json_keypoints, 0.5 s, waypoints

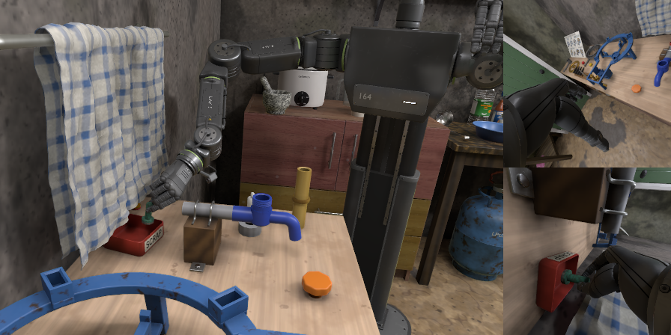R 648 -379 929, 51 -61 -61, 76 65 0, 3, tips 12 28 104, 13 49 105, 5 38 53, -9 36 47, -19 36 42. L 411 167 1307, 0 0 -100, -100 0 0, 81, tips 13 10 103, 18 -89 104, 3 -89 105, -11 -90 102, -24 -88 86. Base. Camera 1178 146 1315, -82 -43 -36, -49 87 6
{"right": {"points": [586.0, -306.2, 1001.7, 639.0, -386.3, 929.0, 656.3, -371.7, 928.9], "thumb": [12.4, 28.2, 104.4], "index": [13.5, 49.1, 105.1], "middle": [5.1, 37.7, 53.0], "ring": [-8.7, 36.1, 46.7], "little": [-18.5, 35.6, 42.3]}, "left": {"points": [411.4, 166.8, 1426.9, 361.0, 166.8, 1306.9, 461.6, 166.9, 1306.8], "thumb": [12.6, 10.3, 103.3], "index": [17.8, -89.0, 104.3], "middle": [3.3, -89.5, 105.3], "ring": [-10.6, -90.1, 102.1], "little": [-23.7, -87.8, 85.8]}, "base": [0.0, 0.0, 0.000]}

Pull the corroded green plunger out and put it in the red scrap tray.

{"right": {"points": [603.4, -314.4, 969.6, 657.5, -393.6, 896.9, 672.8, -380.7, 896.8], "thumb": [14.9, 45.2, 98.4], "index": [16.2, 32.2, 97.9], "middle": [5.0, 37.7, 52.9], "ring": [-9.0, 35.4, 47.2], "little": [-18.2, 35.6, 42.3]}, "left": {"points": [411.1, 166.8, 1426.9, 360.6, 166.8, 1307.0, 461.2, 166.9, 1306.9]}, "base": [0.1, 0.0, 0.000]}
